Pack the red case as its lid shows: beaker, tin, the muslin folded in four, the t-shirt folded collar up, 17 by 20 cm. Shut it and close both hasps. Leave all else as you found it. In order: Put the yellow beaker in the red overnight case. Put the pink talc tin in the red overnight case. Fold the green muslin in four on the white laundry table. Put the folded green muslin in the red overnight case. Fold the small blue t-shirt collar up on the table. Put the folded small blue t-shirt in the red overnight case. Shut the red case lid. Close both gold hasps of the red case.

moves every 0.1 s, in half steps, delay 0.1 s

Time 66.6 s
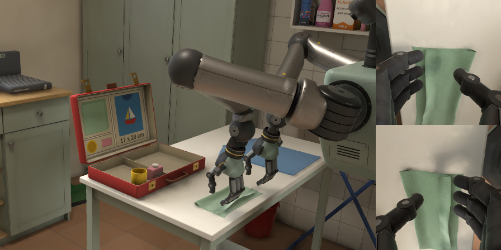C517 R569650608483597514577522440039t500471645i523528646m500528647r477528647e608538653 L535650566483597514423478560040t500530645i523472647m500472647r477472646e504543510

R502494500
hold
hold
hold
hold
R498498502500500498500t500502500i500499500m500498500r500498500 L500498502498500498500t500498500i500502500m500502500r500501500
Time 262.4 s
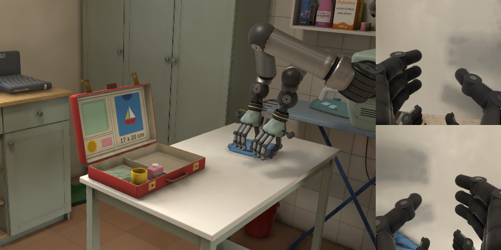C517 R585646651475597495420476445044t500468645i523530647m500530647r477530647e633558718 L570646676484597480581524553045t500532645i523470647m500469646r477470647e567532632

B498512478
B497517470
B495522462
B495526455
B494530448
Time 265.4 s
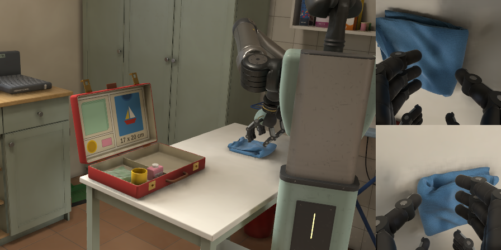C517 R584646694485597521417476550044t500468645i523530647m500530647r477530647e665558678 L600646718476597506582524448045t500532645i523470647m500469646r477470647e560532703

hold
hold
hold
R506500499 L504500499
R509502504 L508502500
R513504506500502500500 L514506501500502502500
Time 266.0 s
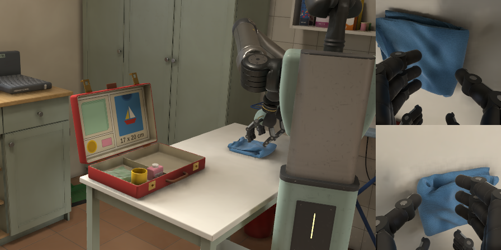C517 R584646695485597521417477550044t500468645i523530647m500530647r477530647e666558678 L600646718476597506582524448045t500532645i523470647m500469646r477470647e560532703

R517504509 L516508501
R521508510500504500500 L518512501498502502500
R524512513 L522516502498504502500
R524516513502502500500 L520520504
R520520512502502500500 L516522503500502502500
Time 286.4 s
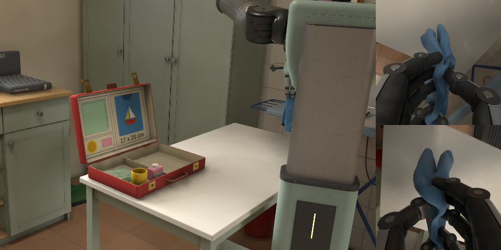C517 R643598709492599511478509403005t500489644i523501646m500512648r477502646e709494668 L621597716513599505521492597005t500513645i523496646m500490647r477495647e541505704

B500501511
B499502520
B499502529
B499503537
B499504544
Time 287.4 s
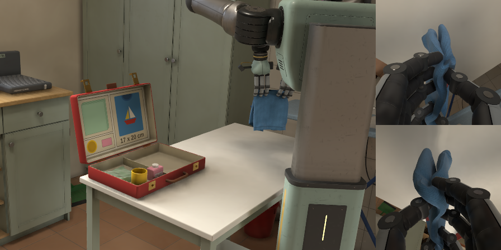C517 R601598711489599508510509401005t500489644i523501645m500512648r477502646e676494693 L577598710511599509490492599005t500513645i523496646m500490647r477495647e505505674

Lm500509496 B497506578
B497507580
B497507581
B497507583
B497506581
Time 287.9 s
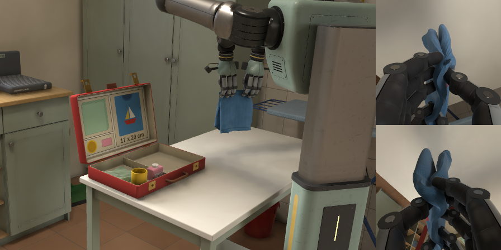C517 R561598700487599504539509408005t500489644i523501645m500512648r477502646e638494705 L539598692508599512460492591005t500513645i523496646m500491647r477495647e481505636

B498506579
B498506577
B497506573
B497506568
B498506564
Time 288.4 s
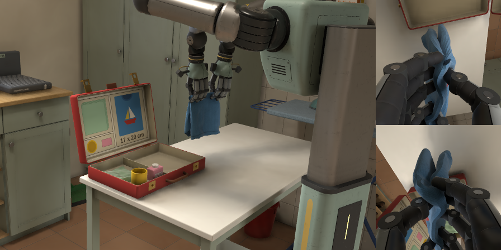C517 R529598680486599500563509423005t500489644i523501645m500512648r477502646e602494706 L510598666504599514436492577005t500513645i523496646m500491647r477495647e470505596

B499505557
B498504550
B498503542
B499503534
B500502525
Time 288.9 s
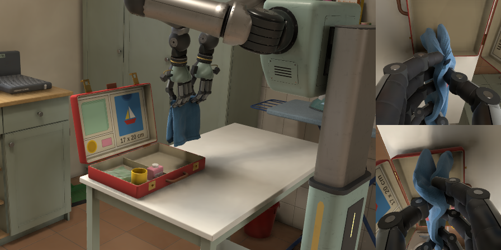C517 R512598662486599498576509435005t500489644i523501645m500512648r477502646e579494701 L496597645502599514424492564005t500513645i523496646m500491647r477495647e469505569

B500501517
hold
hold
hold
hold
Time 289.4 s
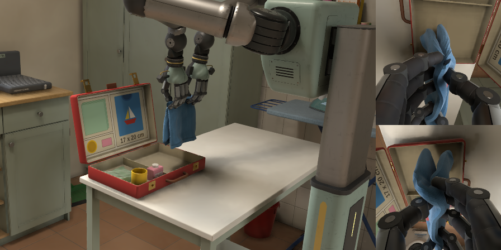C517 R509598660486599497578509438005t500489644i523501645m500512648r477502646e575494700 L494598642501599514422492562005t500513645i523496646m500491647r477495647e469505565

hold
hold
R502498498500500500500 L502498498
hold
hold
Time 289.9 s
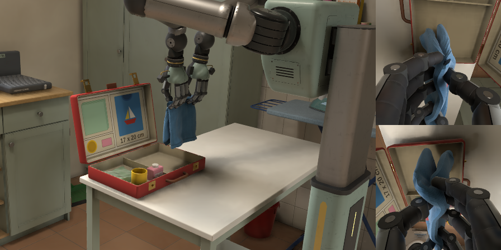C517 R509598659487599497578509438005t500489644i523501645m500512648r477502645e575494700 L494597642501599514422492562005t500513645i523496646m500491647r477495647e469505565

hold
hold
hold
hold
hold
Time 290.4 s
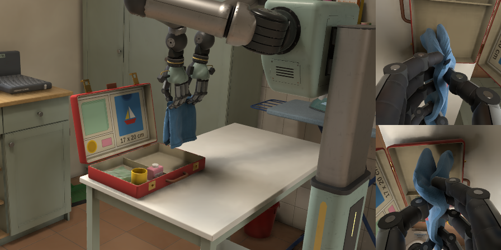C517 R509598659487599497578509438005t500489644i523501645m500512648r477502645e575494700 L494597642501599514422492562005t500513645i523496646m500491647r477495647e469505565

hold
hold
hold
hold
hold
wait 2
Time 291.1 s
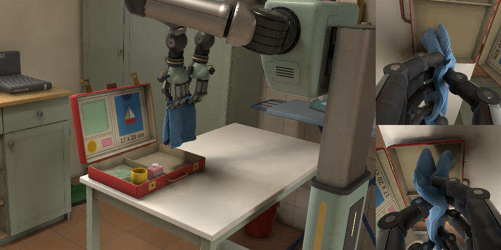C517 R509598659487599497578509438005t500489644i523501645m500512648r477502645e575494700 L494597642501599514422492562005t500513645i523496646m500491647r477495647e469505565

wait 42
R498498502 L498500500
R491498504502500502500 L491500502502500502500
R484498507 L485500505504498503500
R480500508503500505500 L480500507503498505500
R473500511503500505500 L474500507503498505500
R469502515505498505500 L472502511503498505500
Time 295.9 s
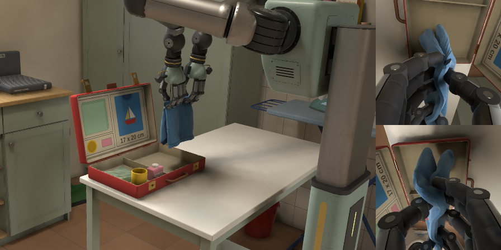C517 R505598661484599499578512439005t500489644i523501645m500512648r477502645e573495699 L490598644499599516421489561005t500513645i523496646m500491647r477495647e469506564

R467504514505498507500 L469504513505496505500
R467504514505500507500 L469504513505496507500
R468504516505500507500 L471504513505498507500
R468506516505498507500 L471506515505498505500
R468506518507498507500 L471508515505496505500
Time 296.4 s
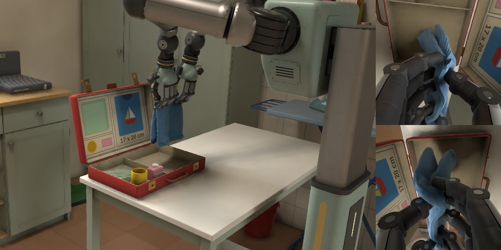C517 R495599665479598502579518441005t500489644i523500645m500512648r477502645e570497696 L481599648494598520421483558005t500513645i523496645m500491647r477495647e468507564

R468506518507500507500 L471508515505496507500
R470508517505500507500 L471506515505498507500
R472508517505500507500 L472506517505498507500
R472508519505500507500 L472508517505498507500
R472510519505500507500e484510487 L472512517505498507500
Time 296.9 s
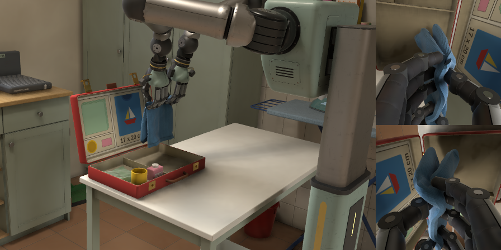C517 R486602670474596507578525443005t500489644i523500645m500512648r477502645e566500694 L472602652488596524420476556005t500513645i523496645m500491647r477496647e468509565

R474512520507500507500 L473514515507498505500
R474514520507500507500 L475514514507498507500
R474516518505500507500 L475514514505498507500e502510513
R476516518505500507500 L475516516505498507500e503508517
R480514519505500505500 L479516516505498505500
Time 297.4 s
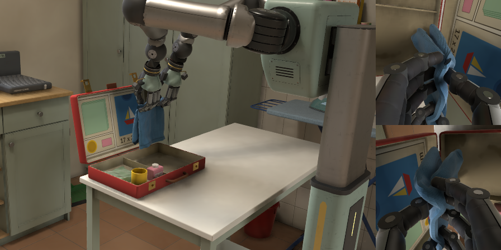C517 R478606674468594511577532444005t500489644i523500645m500512648r477502645e563503691 L464606657482594528421469553005t500513645i523496645m500491647r477496647e468512567

R485512515503500505500 L486514512503498505500
R490510510503500505500 L488508508503498505500
R495506507 L493504507
R499502504
hold
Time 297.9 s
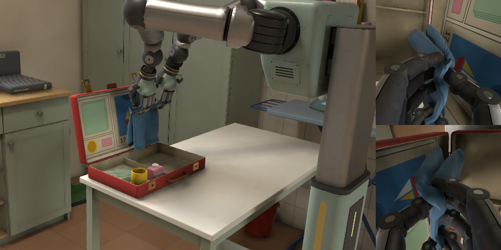C517 R474610677466593513576536446005t500489644i523500645m500512648r477502645e561506690 L460610660479593531422465551005t500513645i523496645m500491647r477496647e469514569

hold
L502498498
hold
hold
hold
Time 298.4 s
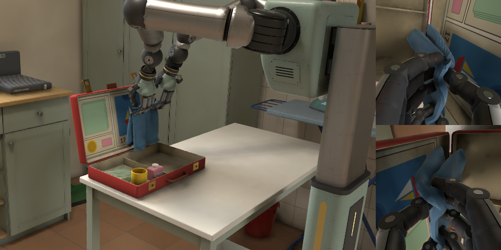C517 R474610677466593513576536445005t500489644i523500645m500512648r477502645e562506690 L460610660479593531422465552005t500513645i523496645m500491647r477496647e469514568

hold
hold
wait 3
R504502501 L502502498
R504508501 L502508498
R504516501 L502514498
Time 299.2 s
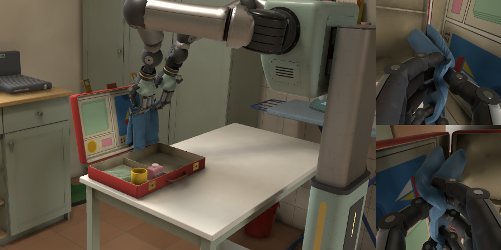C517 R474610677466593513576536445005t500489644i523500645m500512648r477502645e561507690 L460610660479593531422465551005t500513645i523496645m500491647r477496647e468515568

R504520501 L502520498
R504526499 L504528499
R507530497 L505530497
R513530494 L510530492
R518526489 L517528487
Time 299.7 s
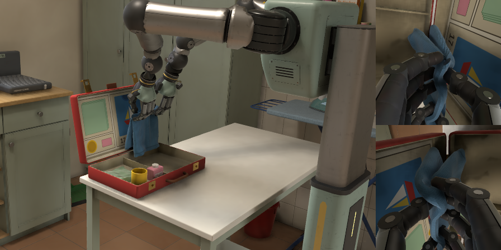C517 R474617677466593513576536445005t500489644i523500645m500512648r477502645e560512690 L460617659479593531422465552005t500513645i523496645m500491647r477496647e468519569

R523522486 L521522484
R526518482 L524518480
R528516481 L526516478
R528514481 L526514478
R528514481e502504502 L526514480
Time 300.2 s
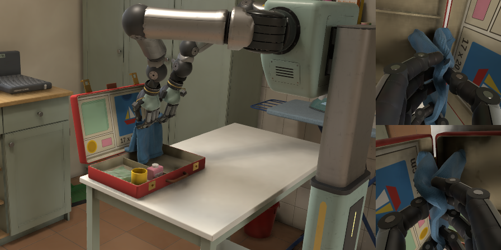C517 R480623673466593513576536445005t500489644i523500645m500512648r477502645e561514691 L466623655479593531422465551005t500513645i523496645m500491647r477496647e468522567

R528514481e500502500 L526514480500500500500
R526516480 L526516478
R526516480 L524518480
R523516484 L521516484
R521514488 L519514487e500504502
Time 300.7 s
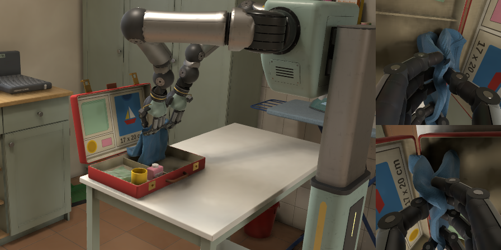C517 R486628668466593513576536446005t500489644i523500645m500512648r477502645e562515692 L472628650479593531422465552005t500513645i523496645m500491647r477496647e467525564

R514510490 L514512490
R511508494 L512508492
hold
R504500499
hold
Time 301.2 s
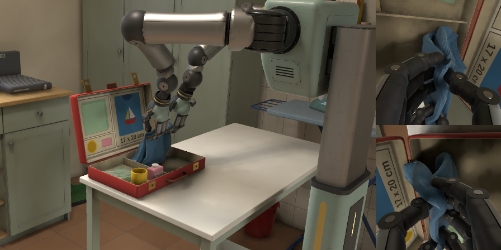C517 R488630666466593513576536445005t500489644i523500645m500512648r477502645e561516692 L475630648479593531422465552005t500513645i523496645m500491647r477496647e467525564

hold
hold
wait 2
R507500497 L505502497
R511504494 L509504494
R516508491 L514508488
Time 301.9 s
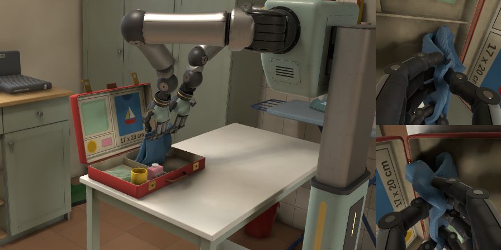C517 R489631665466593513576536445005t500489644i523500645m500512648r477502645e561517692 L475631648479593531422465552005t500513645i523496645m500491647r477496647e467525564

R521512488 L519512487
R523516484 L521516484
R526520482 L524520482
R526522480 L526522480
R528522481 L526522480
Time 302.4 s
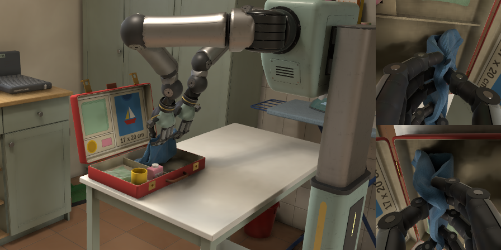C517 R495636661466593513576536446005t500489644i523500645m500512648r477502645e561520692 L481636643479593531422465552005t500513645i523496645m500491647r477496647e467529563

R526522482500500502500 L524522480502500502500
R526524482 L524524480
R525526484502500502500e502528502 L524526482
R523526484e505540505 L523526484502500502500e502518500
R523526484502500502500e506538503 L521526484e504516503
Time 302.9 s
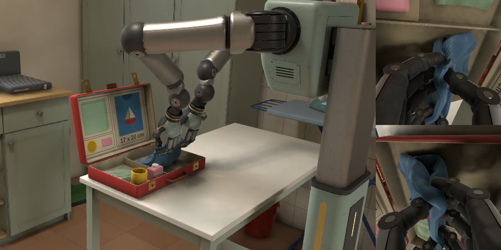C517 R501643656464592514575537446005t500489644i523500645m500512648r477502645e562527693 L487643639478592532422463551005t500513645i523496645m500491647r477496647e468534562

R521526486 L521526486502500502500e502514502
R519524487502500502500 L519524485
R516520491 L514520488502498502500
R514514492 L510516492
R509510494 L509510494
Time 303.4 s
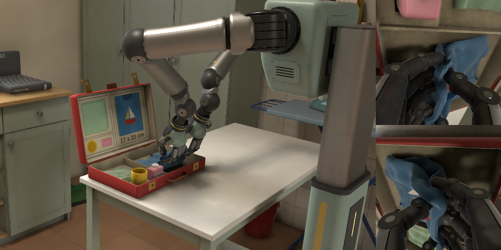C517 R505649653463592515575539446005t500489644i523500645m500512648r477502645e562532692 L491649636476591533423462551005t500513645i523496645m500491647r477496647e469538563

R507504497 L505504497
R504500501
hold
hold
R506502499e504508503 L504500499500500500500
R509506498e509520506 L509504498498500500500
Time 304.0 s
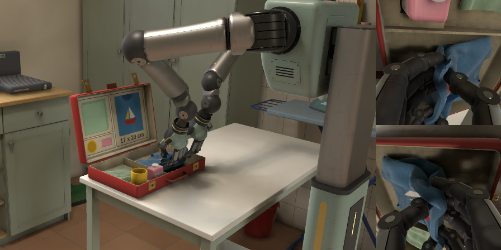C517 R505650653463592515575539446005t500489644i523500645m500512648r477502645e562534692 L491650635476591533423462551005t500513645i523496645m500491647r477496647e469539562

R513510498499500496500e511526506 L511510496496500497500
R514510499497502493500e509524504 L511512496494500497500
R511508498499500494500 L509508496494500497500
R508504500499500496500 L507502497496500497500
hold
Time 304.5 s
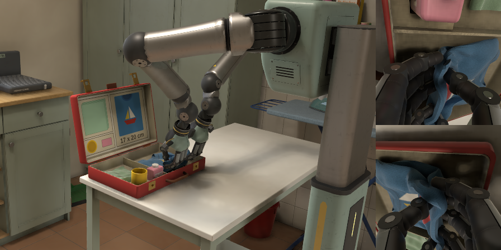C517 R507653652467593514576535446005t500489644i523500645m500512648r477502645e564538692 L493653634478593529422465552005t500513645i523496645m500491647r477496647e469540564

L500500498
hold
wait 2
Rt500505497i500503500m500495498r500502500 Lt500493497i500498500m500503498r500501498
Rt500495500i500514502m500504499r500513501 L502496498t500503499i500488501m500494499r500490499
R502496500t500487501i500521502m500511499r500519501 Lt500510500i500484501m500487500r500483500
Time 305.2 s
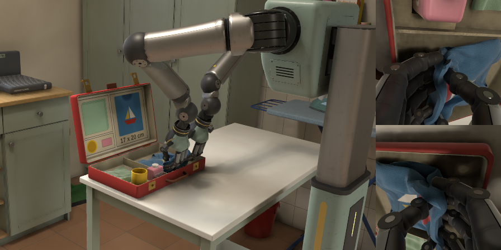C517 R508653652468594514576534445006t500488644i523503645m500512647r477505646e564538693 L493653634479593529422466552007t500514645i523493646m500489647r477493647e469540564

Rt500486501i500521501m500512499r500517501 Lt500512501i500482501m500487500r500483500
Rt500487500r500514500 Lt500512501i500488501m500489500r500487500
Rt500494500i500506500m500504500r500507500 L502498500t500506500i500494500m500496500r500494500
Rt500498500r500503500 Lt500502500i500496500r500499500
Li500496500
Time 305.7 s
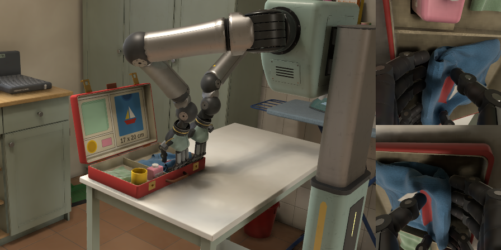C517 R508653652468594514576534445031t500475645i523523647m500523647r477523646e564538693 L493653634479593529422466552031t500525645i523480646m500477647r477476647e469540564

R504498501498500500500t500501500 L502498498498500498500
R504496501498500498500 L503496496496500497500i500495501
R504494501498500498500 L503494496496500497500i500495501
R504494501496500497500 L503494496496500497500i500495501
R506494501497498495500 L503494496497500495500
R506494501 L505494497
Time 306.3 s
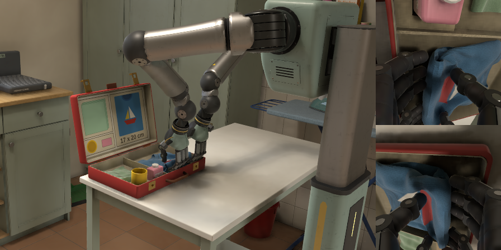C517 R508652653470595511577531445030t500475645i523523647m500523647r477523647e564537694 L493652634482595526421470553031t500525645i523478646m500477647r477477647e469539564

R506492499498500498500 L505492495i500496501
R509490496 L505490493
R511486494 L507486493
R516484493 L512484492
R518480491 L514480488i500502500
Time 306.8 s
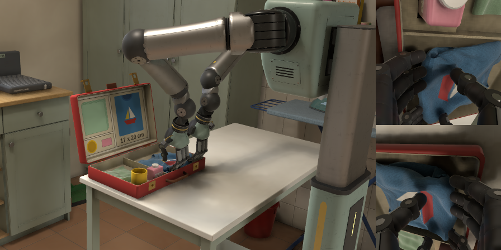C517 R510650652472595511578529445030t500475645i523523647m500523647r477523647e565535695 L494650632483595526421471554030t500525645i523474647m500477647r477477647e468537563

R518478489 L517476487i500503499
R521472488 L519470483
R525466484 L522466482
R528458481498500500500 L524458480498500498500
R530452481496500497500 L526454478496500497500
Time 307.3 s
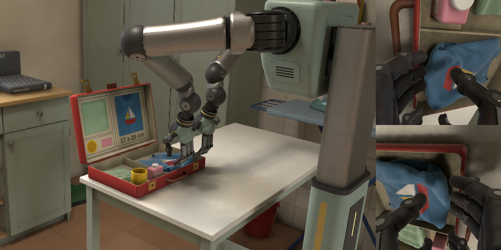C517 R515642648471595510578530445030t500475645i523523647m500523647r477523647e566531696 L499642628483595526421471554031t500525645i523477647m500477647r477477647e467533560

R530452481497500495500 L529450477496500497500e497466504
R528452481497500495500 L528452479497500495500
R526460482 L522460482497500495500
R521470488498500498500e498474502 L517470485496500497500
R514484492498500498500e500484498 L512482492
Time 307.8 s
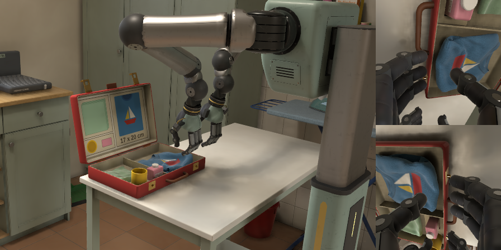C517 R522630644474596508579526444030t500475645i523523647m500523647r477523647e566523698 L505630622486596524420475554030t500525645i523477646m500477647r477477647e467526559

L507492497498500500500
hold
L502500500
R500498500
R495500503498500498500 L497500506498500498500
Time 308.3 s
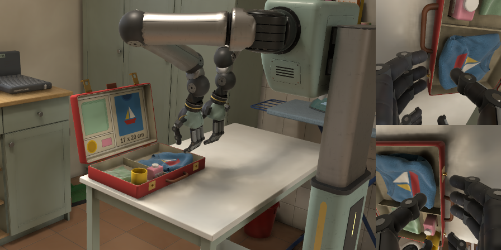C517 R523629643475597507579525444030t500475645i523523647m500523647r477523647e566523698 L506629621487597522420476555030t500525645i523477646m500477647r477477647e467525560

R491502506497500495500 L492502511496500497500
R481504513497500495500 L485506517497500495500
R474508518495500493500 L481508523495500495500
R470514521494500491500 L477514526491500492500
R465520524494498491500 L472518531492500490500
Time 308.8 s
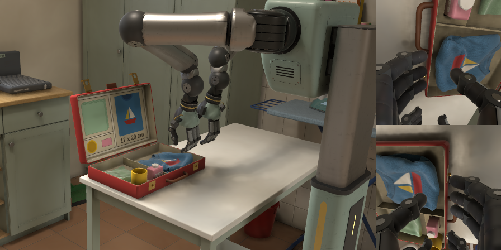C517 R518631646480598504580518443030t500475645i523523647m500523647r477523647e567524698 L502631625491598519419482555030t500525645i523477646m500477647r477477647e467526561

R465524524494498491500 L470524531491500492500
R467528522494500491500 L474528530491502492500
R470534519495500493500 L479534527493502493500
R474538518495500493500 L479536525495500495500
R479540514497500493500 L482540519495500495500
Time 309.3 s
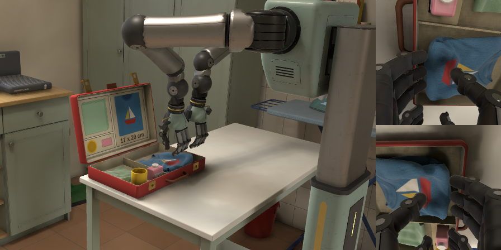C517 R509639652489599499582508443030t500475645i523523647m500523647r477523647e564530695 L494639633499599511418493557030t500525645i523477646m500477647r477477647e468530568

R481542513497500495500 L487544516494500497500
R490546508498500498500 L492546511
R497546504 L497546506498500500500e510522522
R500542500 L500542500
R502534500 L502534500
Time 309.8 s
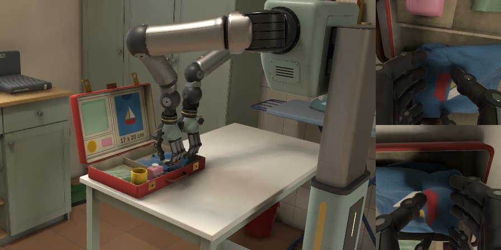C517 R505652654493600497582504443030t500475645i523523647m500523647r477523647e562538690 L491652636502600507418497557030t500525645i523477646m500477647r477477647e471537574

R502524500 L502524498
R502518500 L502516498
R502508500500500500500 L502508500
R504500501
R504492501 L502492500
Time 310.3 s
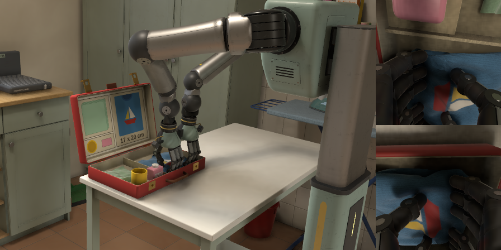C517 R505657654493600497582504443030t500475645i523523647m500523647r477523647e562541689 L491657636501600507418497557030t500525645i523477646m500477647r477477647e472539574

R504486501 L502484498502500500500
R504476501502500502500 L502476498504500503500
R504466501503500505500e502474511 L500466498503500505500
R504456501505500505500e504466513 L500456498503500505500
R504446501505500505500e504464513 L501448496503500505500
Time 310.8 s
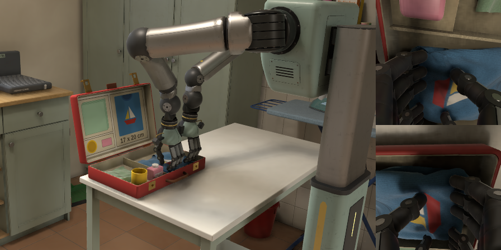C517 R505652654491600498582506443030t500475645i523523647m500523647r477523647e562535691 L491651636499600510418494557030t500525645i523477646m500477647r477477647e470535571

R502440502503500505500e507462516 L498440498505498505500
R501436506503500505500e506460513 L496436501505500507500
R499438508505500505500 L495436503503500507500
R496442509505500507500 L493442505503500505500
R496452509503502507500 L491452504505500505500
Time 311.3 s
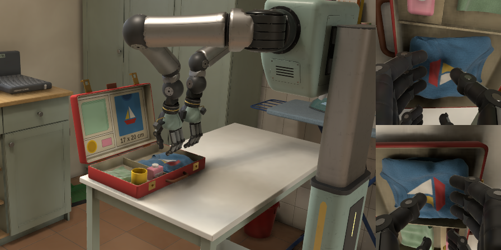C517 R504635656486599503581513443030t500475645i523523647m500523647r477523647e564525696 L489635636494599514418487556030t500525645i523477646m500477647r477477647e468526567

R497462507503500505500 L493462503503500505500
R499478504504500503500 L496478501
R502492502 L500492500
hold
hold
